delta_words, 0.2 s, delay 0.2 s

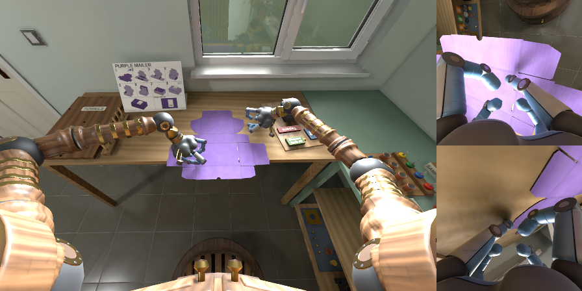R 198 724 731, -59 75 32, -65 -67 36, 15, tips 0 0 179, 34 0 132, 0 34 132, -34 0 132. L -104 712 446, 42 90 -9, -61 20 -77, 15, tips 0 0 179, 34 0 132, 0 -34 132, -34 0 132. Base. Head 0 52. Camera 1562, 0 79 61, 100 0 0

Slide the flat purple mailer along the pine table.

R down 1 tipaway 0 open 1t500500500i500500500m500500501r500500500 L right 2 down 15 near 5 tipnear 1 open 1i500500501m500500500r500500500 B500500500 E499500
